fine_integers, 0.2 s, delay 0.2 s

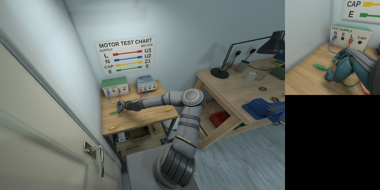R 503 206 35, -3 63 -77, 100 5 0, 13, tips 15 22 91, 14 57 91, 5 37 62. Base. Head -14 48. Camera 16 139 693, 65 -17 -74, -25 -97 0
50346,20565,3488,-17732,-18639,-6335,1279,1454,2170,9068,1434,5742,9115,527,3676,6231,0,0,0,-2519,8313

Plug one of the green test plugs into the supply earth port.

50266,22236,2900,-17552,-18454,-6535,1306,1461,2174,9068,1436,5726,9111,524,3679,6241,0,0,0,-2515,8312
